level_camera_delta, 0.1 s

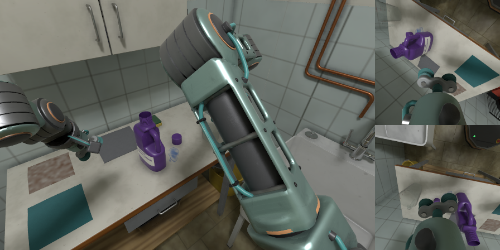R 114 396 576, -5 99 15, -48 11 -87, 40. L -271 368 373, 5 87 50, -60 43 -68, 40. Camera 712, 0 61 80, 100 0 0

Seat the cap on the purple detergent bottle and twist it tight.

R461534545509481499500 L517555526525490489500
